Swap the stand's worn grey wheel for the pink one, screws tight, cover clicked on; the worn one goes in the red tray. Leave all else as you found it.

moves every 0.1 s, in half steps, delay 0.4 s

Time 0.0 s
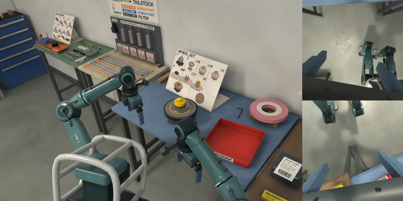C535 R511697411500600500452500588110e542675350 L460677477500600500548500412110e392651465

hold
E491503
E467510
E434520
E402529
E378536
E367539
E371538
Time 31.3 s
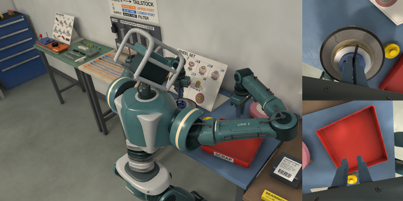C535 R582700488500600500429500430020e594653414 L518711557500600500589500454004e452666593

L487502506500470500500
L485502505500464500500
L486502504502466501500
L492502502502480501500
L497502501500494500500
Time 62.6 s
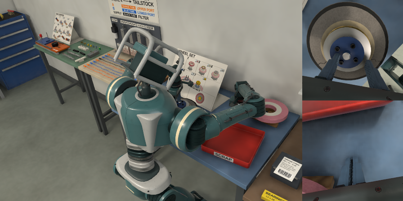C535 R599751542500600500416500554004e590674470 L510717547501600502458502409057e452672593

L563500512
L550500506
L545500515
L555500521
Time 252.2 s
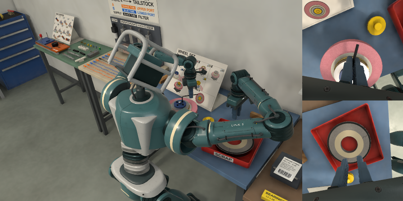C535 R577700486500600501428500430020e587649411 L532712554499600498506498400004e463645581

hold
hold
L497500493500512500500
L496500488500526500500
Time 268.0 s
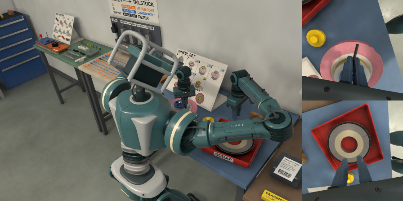C535 R577700486500600501428500430020e587649411 L521713532498600502400498494004e466647581

L486504503502528501500
L489504503
L493504503501508503500
hold
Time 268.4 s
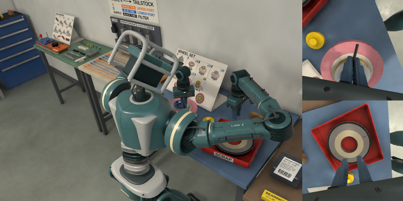C535 R577700486500600501428500430020e587649411 L519713532498600502400498505004e464648582

hold
L491506504502512501500
L488506504502520501500
L488506504502518501500
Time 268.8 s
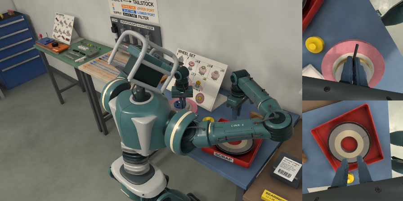C535 R577700486500600501428500430020e587649411 L518713532498600502401498514004e464648582

L491506504502514501500
hold
hold
hold
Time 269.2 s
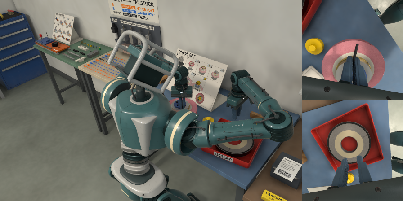C535 R577700486500600501428500430020e587649411 L517713532499600502402499521004e462649583

L503504502501486503500
L512504500501470503500
L516504500499464502500e511492493
L515504502500464500500
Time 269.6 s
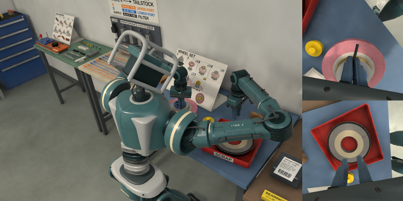C535 R577700486500600501428500430020e587649411 L516713532499600503403498525004e462649583

L515504502500464500500
L517504503500462500500
L517504506500460500500
L517504506500464500500
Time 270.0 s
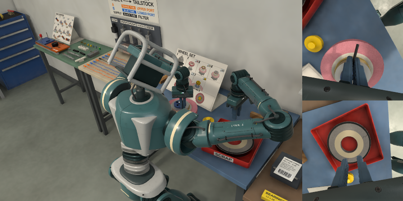C535 R577700486500600501428500430020e587649411 L519713532497600503400497508004e465648581

L505504503502488501500
L493504500501514498500
L487504499501528498500
L484504500500532500500e493500503
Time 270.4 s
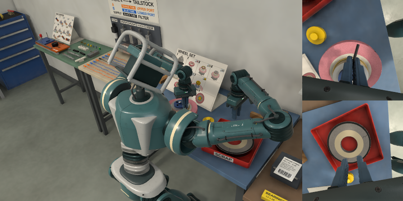C535 R577700486500600501428500430020e587649411 L522713532497600501402497482004e466647580

L485504502499532502500e490500505
L485504502499532502500e490504505
L484504504499534502500e489506507
L482504503500534500500
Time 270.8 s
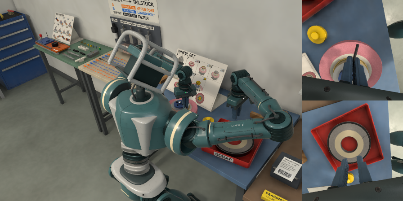C535 R577700486500600501428500430020e587649411 L521713532498600503401498487004e466648581

L486504503502522501500
hold
hold
L493504503501508503500
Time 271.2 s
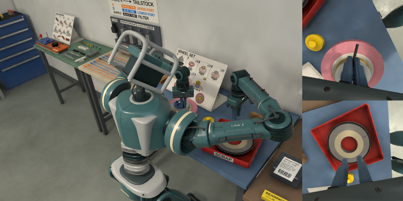C535 R577700486500600501428500430020e587649411 L519713532498600502401498510004e464648582

L492504502501512503500
L492506502502510501500
L493506503502508501500
hold
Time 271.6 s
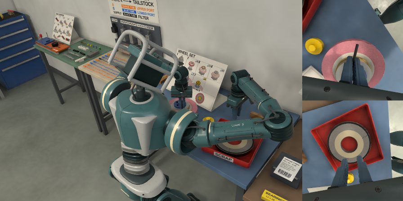C535 R577700486500600501428500430020e587649411 L518713532499600502402498518004e463648582

hold
R500500500500500500506 L499506502501494503500
L504506500501484503500
L507506500502478501500
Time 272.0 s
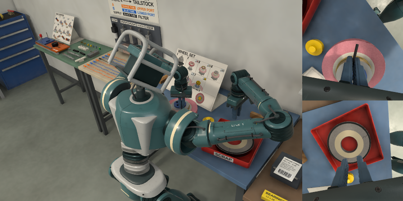C535 R577700486500600501428500430020e587649411 L517713532499600502403499522004e463648582

L509504501502476501500
L506496501
L502484501
L499462502500498500500
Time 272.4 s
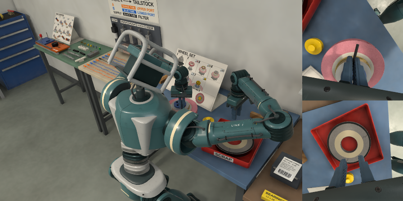C535 R577700486500600501428500430026e587649411 L518713532498600503401498515004e464648582

L500448500497494501500e489472496
L505454496490474505500
L509466496480452509500
L512482496475440511500
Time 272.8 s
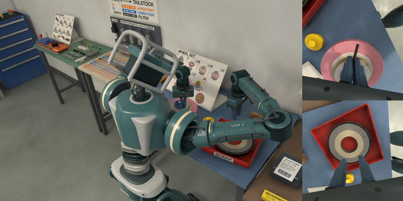C535 R577700486500600501428500430026e587649411 L519710532497600503400497506004e464646581

L513494494472434511500
L516498493474432512500e485512510
R498498503503496499500 L518498494474432512500e482512510
R487492525513478498500 L518496494472434511500e479514511
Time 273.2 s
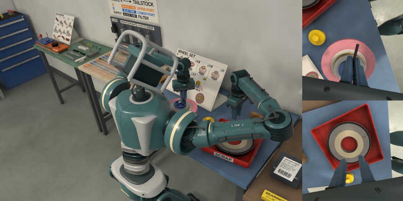C535 R577700486500600501428500430026e587649411 L520701532494599491402492481004e462645582

R474486547524456498500 L518496494472434511500e473518514
R465480563533442499500 L518498497472432511500e471516513
R461476568538436499500 L520498498471432513500e469512512
R459476569539434500500 L520496498471434513500
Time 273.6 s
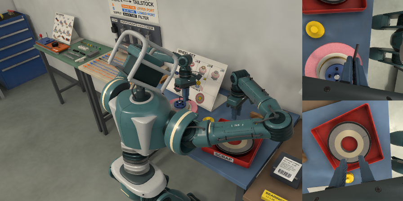C535 R577700486500600501429501429026e587649411 L523701530495595471421478442004e459647583

R457476568539432500500 L520496498474434512500
R457474568540432499500 L522498499474432512500
R457474568540434499500 L522498502472432511500e464502506
R456474565539434500500 L522496502471432513500e466492503
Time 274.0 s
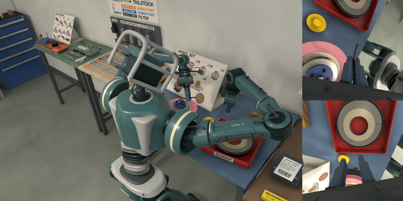C535 R569695501494596527469524408026e588650413 L527700529509585449468454417004e451651587

R455474564539434500500e511516537 L521496503473434514500e469486500
R452480564539436500500e511520548 L519498504477440512500e475484499
R451490562535442500500e510526557 L516498505480450509500e480482498
R457514551522464499500e507522554 L508498502488472504500e490486497
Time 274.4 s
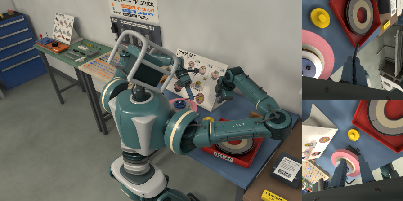C535 R559690516475585546516551416026e590654419 L532700529531576442516436425004e444651588

R465534539509488501500e503516542
R478528522
L500500500500500500500
hold
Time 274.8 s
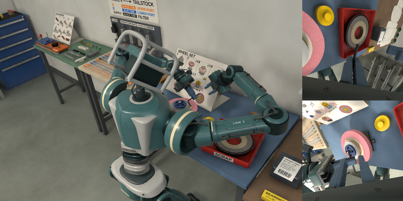C535 R549686528454573551546569444026e592657428 L536699530548570446546428448004e440648588

hold
R490514508500502500492
R481528516
R476534521497502501500
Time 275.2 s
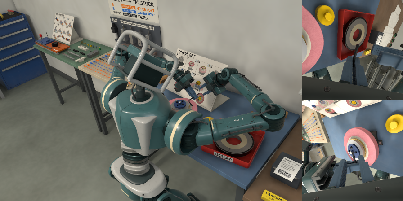C535 R544691534451570551549571449026e592660434 L536699530550569447548427451004e440648588

R480530518497504501500
R487518511
hold
hold
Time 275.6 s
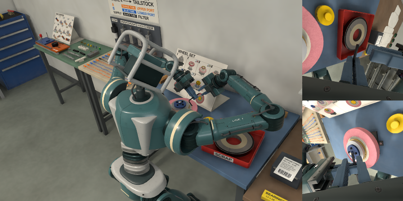C535 R542694535451570551548571449018e593660436 L536699530550569447548427451004e440648588

hold
R502500501499500502482
hold
R500500500500500500500
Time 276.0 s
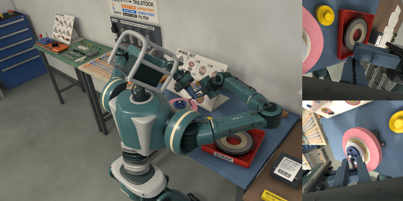C535 R539699538451571551547571447018e592661439 L536699530550569447548427451004e440648588

hold
L500500500
hold
hold
hold
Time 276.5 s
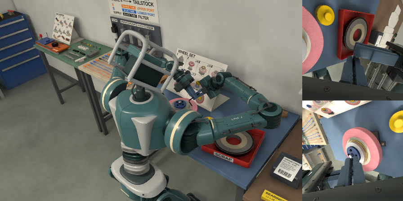C535 R539698538451571551547571447005e592661439 L536699530550569447548427451004e440648588

L500500500500500500540
L500500500500500500540
L500500500500500500540
L500500500500500500540
L500500500500500500533
hold
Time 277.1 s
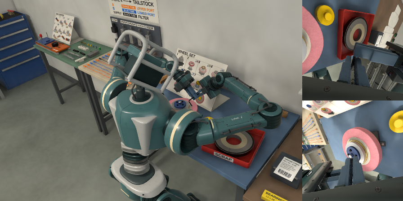C535 R539699538451571551547571447004e592661439 L536699530550569447548427451014e440648588

hold
hold
hold
hold
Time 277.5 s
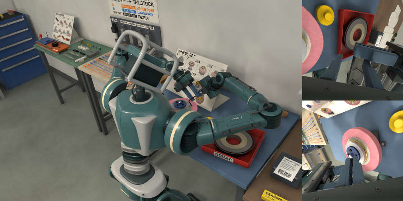C535 R539699538451571551547571447004e592661439 L536699530550569447548427451050e440648588

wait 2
L493492508
L481474519
L475462527
L471462529
R511504502496514500500 L479472523
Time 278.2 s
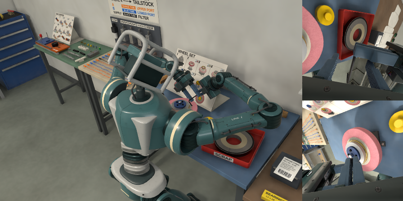C535 R539699538451571551547571447004e592661439 L536698530550569447548427451060e439648588

R529508506488536500500e498468487 L492488509
R547510507484554500500
R556514508479566499500 L500500500
R559514507479572499500
